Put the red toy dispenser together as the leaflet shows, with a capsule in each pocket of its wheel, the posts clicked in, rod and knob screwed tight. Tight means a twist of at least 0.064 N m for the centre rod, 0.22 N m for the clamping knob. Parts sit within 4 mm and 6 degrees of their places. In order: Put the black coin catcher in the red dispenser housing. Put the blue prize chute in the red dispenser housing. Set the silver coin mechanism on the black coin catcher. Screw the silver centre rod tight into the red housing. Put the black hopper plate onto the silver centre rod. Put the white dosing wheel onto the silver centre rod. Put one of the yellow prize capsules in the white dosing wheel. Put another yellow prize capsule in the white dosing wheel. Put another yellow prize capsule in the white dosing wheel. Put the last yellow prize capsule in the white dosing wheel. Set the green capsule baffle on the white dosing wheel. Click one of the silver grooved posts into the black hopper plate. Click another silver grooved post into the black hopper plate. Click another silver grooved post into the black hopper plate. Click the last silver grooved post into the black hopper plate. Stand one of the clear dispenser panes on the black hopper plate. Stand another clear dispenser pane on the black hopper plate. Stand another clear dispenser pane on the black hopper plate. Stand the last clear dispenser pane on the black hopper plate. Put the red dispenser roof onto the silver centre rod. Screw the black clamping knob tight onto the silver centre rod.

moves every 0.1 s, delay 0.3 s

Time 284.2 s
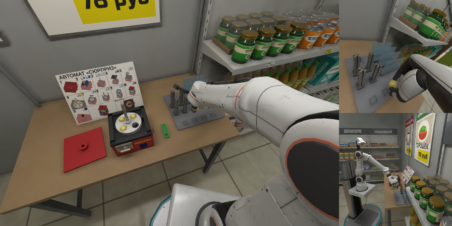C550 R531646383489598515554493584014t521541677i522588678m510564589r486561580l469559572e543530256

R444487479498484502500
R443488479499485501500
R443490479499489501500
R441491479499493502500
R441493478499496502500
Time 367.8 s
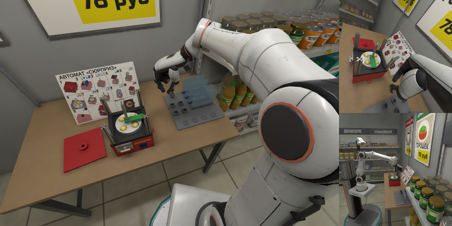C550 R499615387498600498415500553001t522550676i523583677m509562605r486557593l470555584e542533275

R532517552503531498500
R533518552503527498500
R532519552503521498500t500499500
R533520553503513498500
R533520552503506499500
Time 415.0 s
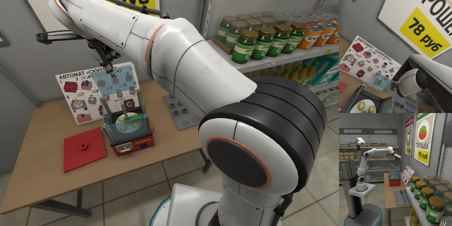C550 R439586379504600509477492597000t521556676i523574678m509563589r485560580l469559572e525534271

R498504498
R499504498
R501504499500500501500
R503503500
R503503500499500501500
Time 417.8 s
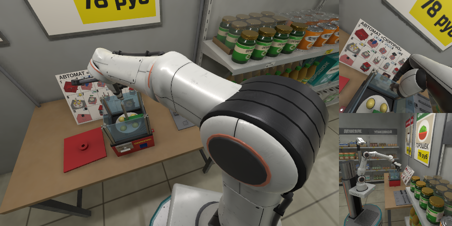C550 R440620380498600508477492597000t521554676i523576678m509563589r486560580l469559572e525534272

R501495499t500495500i499507500m500501504r500498503l501498505
R500490499m500499506r500497508l500498504
R496481496t500498500m499499511r500498506l501497508
R492475493r500499504l500499505
R491478492m500502505r500500503l500500504
R492485493499500500500m500500503r500500503l501500502
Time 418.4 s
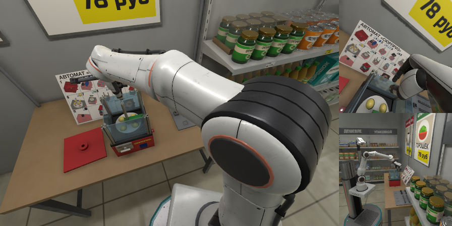C550 R439616379498600508477492597003t521549676i523583678m509562597r486557586l469557578e525534271

R495493495m500500503r500500503l501500502
Rr500500503l501500502
R501499499m500499502r500500503l500500502
Rr500500503l500499502
Ri500501500
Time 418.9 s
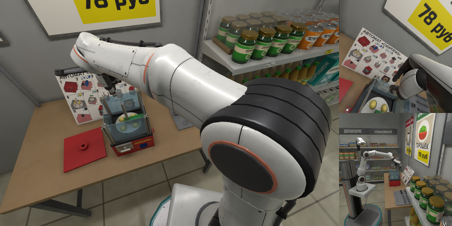C550 R435609376498600507477493597003t521549676i523583678m509563604r486557591l470556583e525534271

Rt500493502i500510502m499500506
Rt499474504i498531504m498503527l501500500
Rt500455502i505545502m497532558
Rt501451498i509547498m499576561
Rt501463496i507531496m501571538
Rt500480496i506517496m503546510
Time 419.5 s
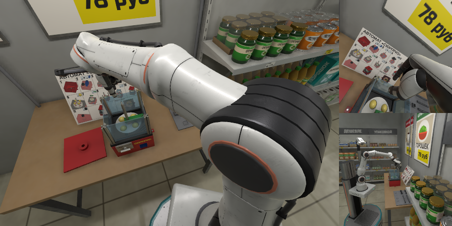C550 R435609376498600507477493597032t520531680i522606682m507563627r486557594l470555585e525534271

Rt500492498m502520500
Ri503503499
Rt500503501i501497501m500497499
R497498500t500509501i500491501m500489499
R492497500t500511501i500489500m500488500
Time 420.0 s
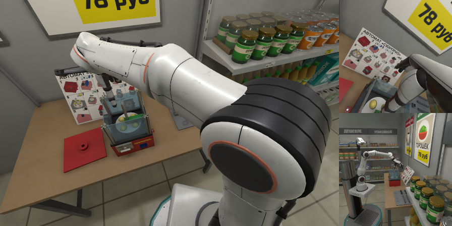C550 R435609376498600507477493597136t521485675i533649677m509647679r486557594l470555585e525534271

R485496500500501500500t500512500i500491499m500488500
R479496499t500511500i500491499m500488500
R474498498t500512500i500488500m500488500
R473502497499500500500t500512500i500487500m500488500
R474506495t500511500i500487500m500488500
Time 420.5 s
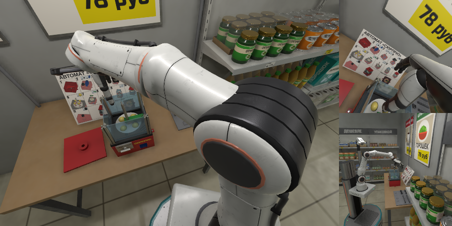C550 R429608376498600507478493597109t521501677i533632678m509629678r486557594l470555585e521536273

R475509493500501500500t500511500i500489500m500495500
R477511491t500508500i500495500m500495500
R477513490500500500500t500503500i500497500
R479515490499500500500t500498500i500499500m501500500
R480517489t500503500i500496500m500498500r500500499l500500499
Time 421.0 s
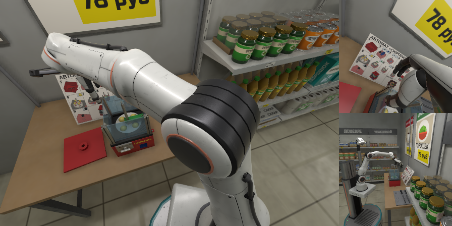C550 R415611374499600506479494598076t521517677i533614678m509615678r486557594l470555585e511540277

R482518488t500502500i500499500m500499500r499500500l500500499
R484518487500500501500t500505500i500498500m500497500r500500499
R485519487t499500500i500501500m500501500r500500501l500500501
R486520486499501500500m500501500
R487522486t500499500m500501500
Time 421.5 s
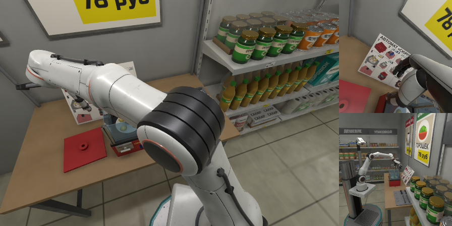C550 R404621368500600505479495598070t522521677i533611678m509612678r486557593l470555584e503545279

R487521486
R489521486
R490522485499500501500
R491522485499501501500
R491523485
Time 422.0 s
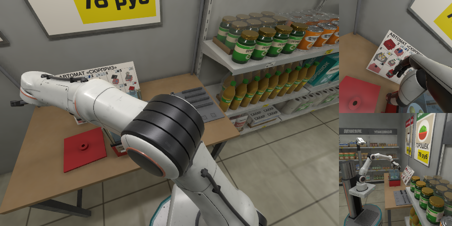C550 R396633360500600504480497598070t521521677i533612678m509612678r486557594l470555585e497548278

R492522485
R494522485499500500500
R494523484
R494523484499501500500
R496524485
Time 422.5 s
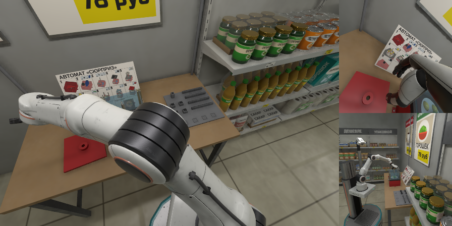C550 R391646352499600502481498598070t521521677i533612678m509612678r486557594l470555585e492551277

R496524485
R497523486
R498521487499500500500
R499516490
R499510494
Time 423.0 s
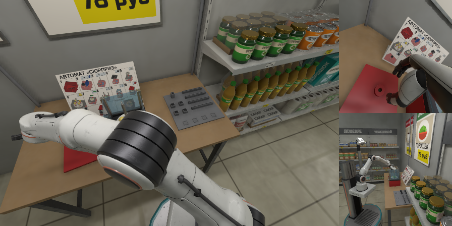C550 R388659344500600501482499598070t521521677i533612678m509612678r486557594l470555585e487555276

R500504497500501500500
hold
hold
hold
hold
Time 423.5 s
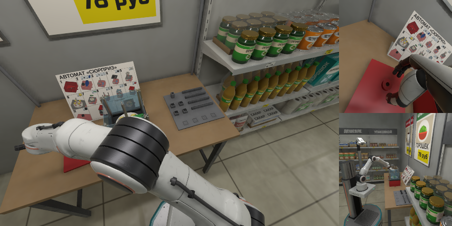C550 R387666340500600501483500599070t521521677i533612678m509612678r486557594l470555585e486557275

R500500500t500503500i500498500m500497500
R499501500t500505500i500495500m500495500
R498503499t500505500m500495500
R497504498t500504500i500495500m500495500
R497506498t500501500i501500500m500499500
R497507499t500506499i500497500m500497499r500500498l501500498
R498510499500499501500t500501500i500499500m500499500r500500499l500500499
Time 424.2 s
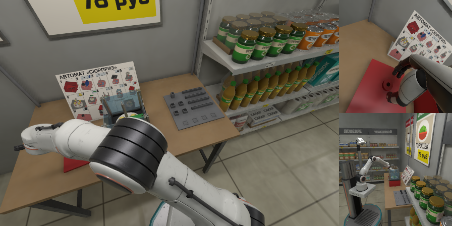C550 R386667340500600500483500599060t521526677i533607678m509607678r486557594l470555585e484558275

R499512499t500506499i500496500m500496500r500500498l500500498
R500510500t500499500i500499500m500500501r500500501l500500501
R500507500
R501503500i500501500
hold
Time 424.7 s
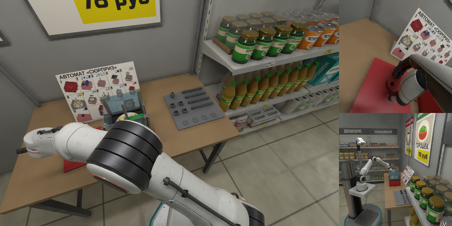C550 R384673339500600500482500598051t522531676i534603678m509603678r486557592l470555583e482560276

hold
Rt500504500i500496500m500495500
hold
Ri500496500m500495500
Rt500503500i500496500m500495500
Rt500503500i500496500m500495500
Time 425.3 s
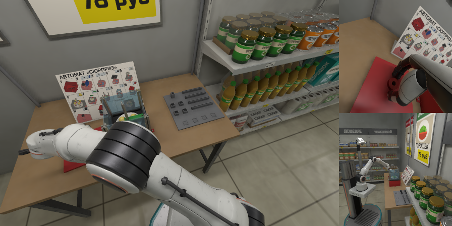C550 R384674340499600500482499598049t521531676i534601678m509601678r486557594l470555585e482561276

Rt500504500i500495500m500495500
Rt500504500i500496500m500495500
Rt500504500i500496500m500500499
Rt500499500i500495500m500501500
Rt500503499i500499499m500497499
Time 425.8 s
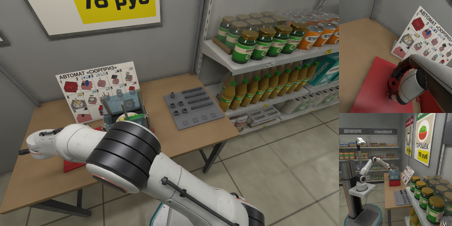C550 R384674340499600500482500598039t522535676i534595678m509594678r486557594l470555585e482561276

Rt500510498i499496498m500493498r500501497l501501497
Rt501517496i499494498m500491497r500500496l501501496
Rt501517496i499492498m500491497r500500496
Rr500500496l501501496
Rr500500496
Rm499491497r500501496l500501497
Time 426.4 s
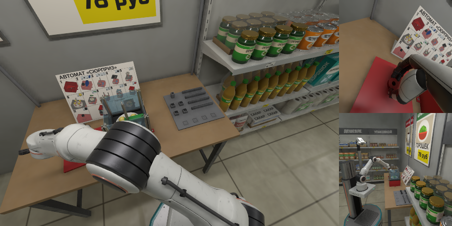C550 R384674340499600500482500598034t522537676i534593677m509593678r486557590l470556581e482561276

Rr500501496l500500497
R501497500r499501496l500501497
R501494500
R501483500t501513498i499494499m500492498r499501497l500501497
R501469499500501500500t501515497l500501497
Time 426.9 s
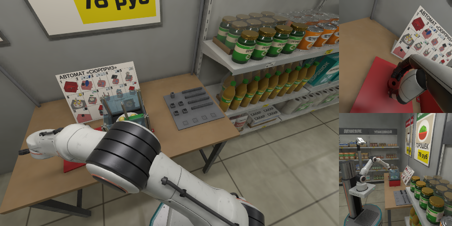C550 R384674340500600500482500598034t522537676i534592677m509593678r486558584l470558576e482561276

R502454499t501516496i499493498m500491497r500502498
R503444498500501500500
R506439497500501500500r500502499
R508438496
R511439496500501499500
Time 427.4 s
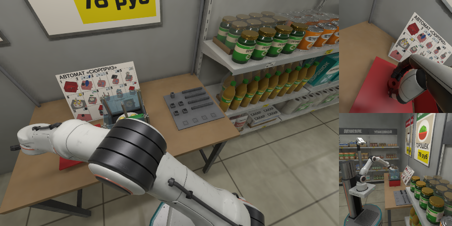C550 R385656339499600501483499599034t522537676i534592678m509593678r486560580l469559572e488554274

R515439495499502499500
R520441494499502500500
R524442495
R529445495500501499500
R535450496
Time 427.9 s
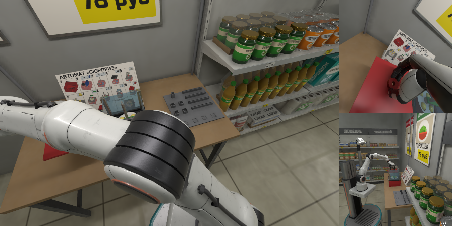C550 R391627337499600500486499599034t522537676i534592677m509593678r486561580l469559572e499544269

R541456499499501499500
R546461504499502499500
R551468510
R553477515500501499500
R554485522500502499500
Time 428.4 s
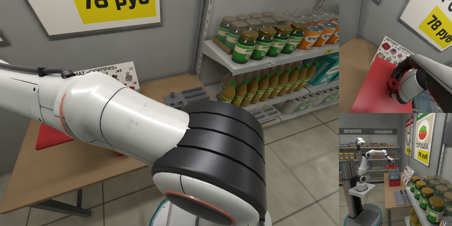C550 R409600336499600501488499599034t522537676i534592677m509593678r486561580l469559572e518535264

R552494529
R547505534500501499500
R540514534500502499500
R529518528
R518515519
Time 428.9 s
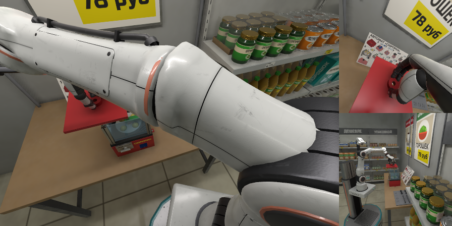C550 R436592348499600500490500600034t522537676i534592677m509593678r486561580l469559572e534531260

R509510510
R503503503501501500500
R501499499
hold
hold
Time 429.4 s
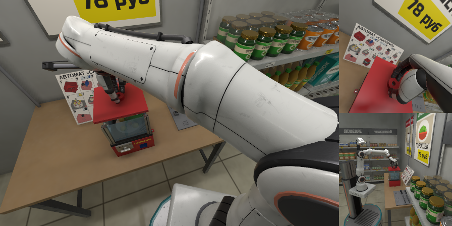C550 R447600359500600500492500600034t522537676i534592677m509593678r486561580l469559572e535531260

R501503500501499499500
R501507501
R501513501
R501515500500499500500
R501512499
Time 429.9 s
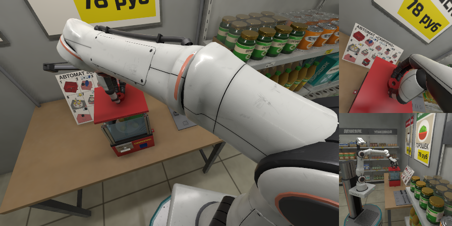C550 R447601359500600501491499600034t522537676i534592677m509593678r486561580l469559572e535531260

R501507500501500500500
R501502500
hold
hold
R501499499
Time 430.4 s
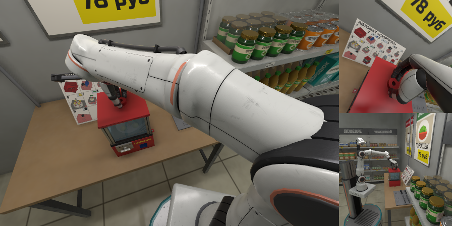C550 R447608359501600501491499600034t522537676i534592677m509593678r486561580l469559572e535531261

R501501499
R501503499
R501504500
R501505500
R501504499
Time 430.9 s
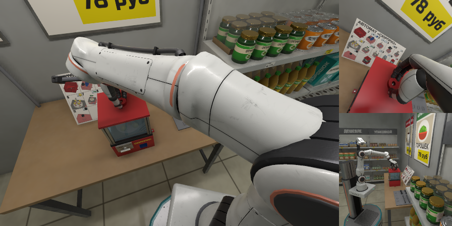C550 R447608359501600501491499600034t522537676i534592677m509593678r486561580l469559572e535531261

R501504499
R501504499
R501504500
hold
R501498499
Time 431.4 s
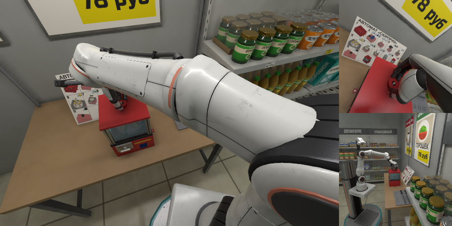C550 R447612359501600501491499600034t522537676i534592677m509593678r486561580l469559572e534531261

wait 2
R501499500
hold
Ri499494499m499490496
Rt500509498i499497499m500494498
Rt500501500i500499500m500499500
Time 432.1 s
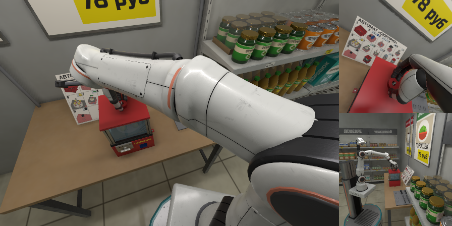C550 R447612359501600501491499600034t522537676i534592678m509593678r486561580l469559572e534531261

Rt500499500i500501500m500501500
Rt500499500i500502500m500502500
R501498499t500498500i500502500m500502500
R501494499t500498500i500503500m500503500
R501488500t500495500i500506500m500507500r500498503l500499502
R501480500t500497500i500506500r500499505l501497508
R502477499r500499505l501498505
R502481499i500502500r500498508l501497505
R501488500l501498504
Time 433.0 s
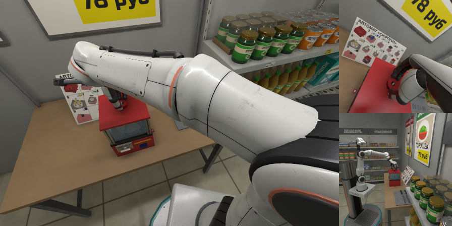C550 R447608359501600502491499600046t522532676i534599678m509600678r486559582l469558574e535531260

R500495500r500499507
Rr500500503l501500503
Rr500500502
Rl500501502
R502498499r500500501
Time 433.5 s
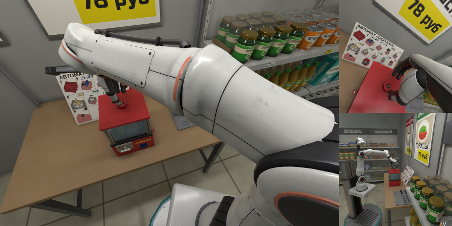C550 R447601359501600501491499600050t522531676i534602678m509602678r486557592l470555582e535531260

R502494499e500494500
R501487500e499487501
R501481500e499481501
R501476500e499479501
R501472499e500479500
R501475499e500480500
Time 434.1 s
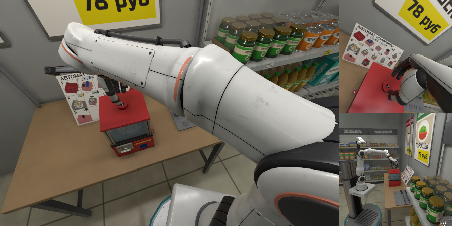C550 R447601359501600501491499600050t522531676i534602678m509602678r486557594l470555584e535529260

R501478499e499480501
R501479500e499480501
R501479500e499480501
R501479500e499480501
R501480499e500480501
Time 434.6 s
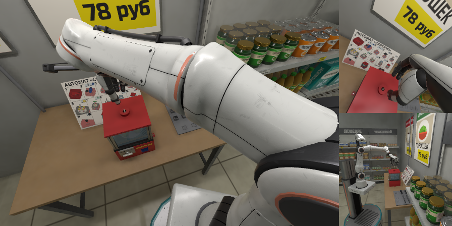C550 R447599359501600501491499600050t522531676i534602678m509602678r486557594l470556584e535530260

R501481499e500480500
R501480499e500480500
R501480500e499480501
R501479500e499480501
R501482499e500480501
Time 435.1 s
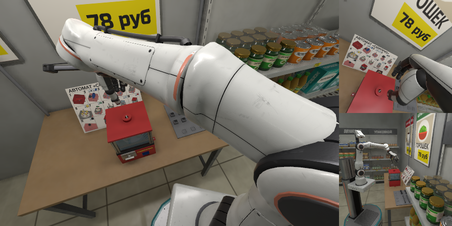C550 R447600359501600501491499600050t522531676i534602678m509602678r486557594l470556584e535530260

R502487499e500482500
Re500490501
hold
hold
hold
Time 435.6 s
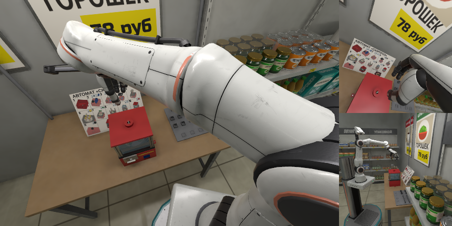C550 R447601359501600501491499600050t522531676i534602678m509602678r486557594l470556584e535530260

hold
hold
B500504500
B499513500
B499523500
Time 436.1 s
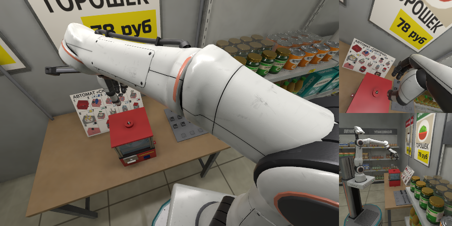C550 R447601359501600501491499600050t522531676i534602678m509602678r486557594l470556584e535531260

B499532500
B498540500
B497547500
B497554500
B497560500
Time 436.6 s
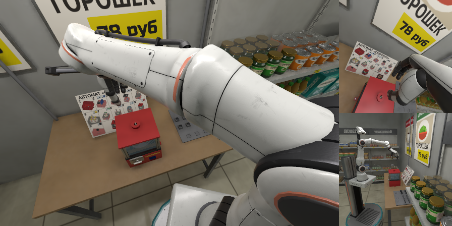C550 R447601359501600501491499600050t522531676i534602678m509602678r486557594l470556584e535531260

R500499500 B497564500
B497567501
B497568501
B497567500
B496565500
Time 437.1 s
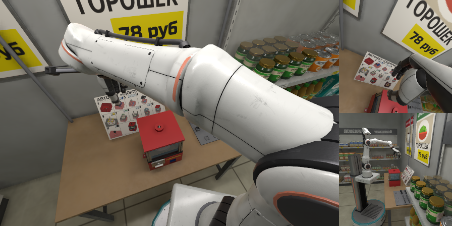C550 R447601359501600501491499600050t522531676i534602678m509602678r486557594l470556584e535531260

B496563500
B497558500
B498554500
B498546500
B498538500
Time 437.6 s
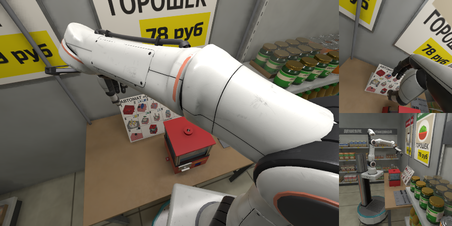C550 R447601359501600502491499600050t522531676i534602678m509602678r486557594l470556584e536531260

B498530500
B499521500
B500511500
hold
hold
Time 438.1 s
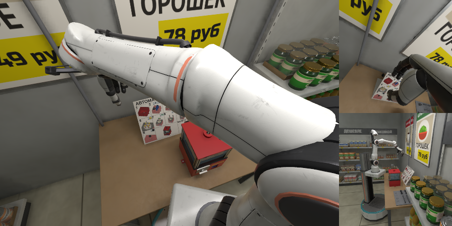C550 R448601359501600501491499600050t522531676i534602678m509602678r486557594l470556584e536531260

hold
hold
R495506501500503501500t500502500i500498500m500496499
R489515504501506501500t500504500i500496500m500495499
R481529508502511502500i500496500
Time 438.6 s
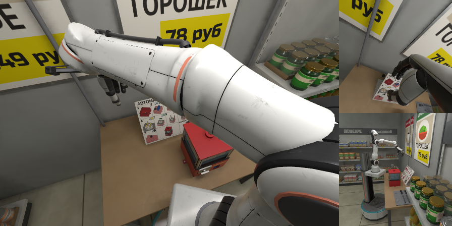C550 R447601359501600501491499600050t522531676i534602678m509602678r486557594l470556584e535531260

R475542512503516503500i499500500m500499500
R473552515504518503500t500507499i499497499m500497499r500500497l501500498
R474555517504519503500t500499500i500500501m500500501r499500500l501500500
R478555518504519503500t500505500i500497500m500497500r500500499l500500499
R481556520505519503500t499498501i500500501m500501501r500500501l500500501
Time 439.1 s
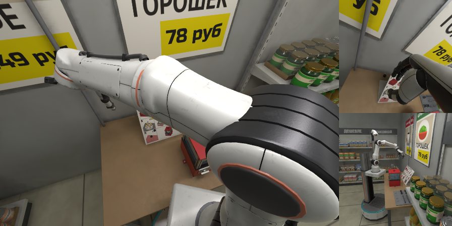C550 R434623366497600506518495598037t522538676i533597677m509596677r486557592l470556583e521535269

R484557521505519503500m500501500r500500501
R486557522505519502500i500501500
R488556524505518502500t500499500
R490555524506517502500
R494556525505516501500
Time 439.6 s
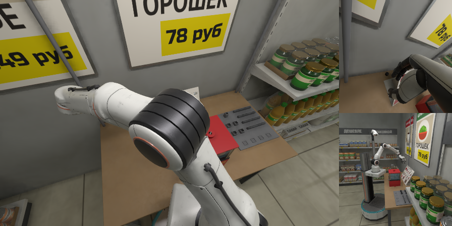C550 R424654378497599514553489584040t521536677i533597678m509597678r486557594l470555584e496552284

R496556527504513501500
R499557530503508501500
R502556530
R504553530501500501500
R506548528
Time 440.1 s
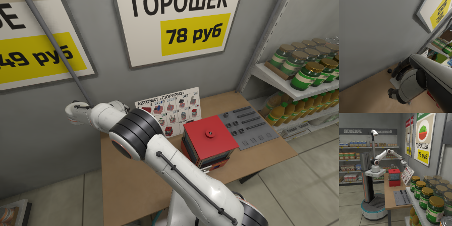C550 R422682392500598521571485569040t521536677i533597678m509597678r486557594l470555584e479581298

R506537522
R505523514
R502508506
R501501501
hold
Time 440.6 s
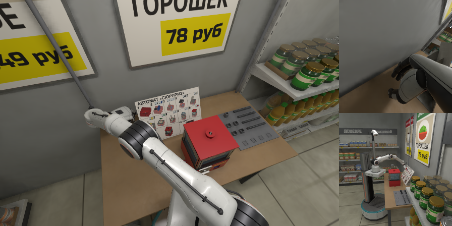C550 R424706405500598521571485568040t521536677i533597678m509597678r486557594l470555584e477603307

hold
hold
hold
R503499501
R506499503501501499500
R511500506501502498500
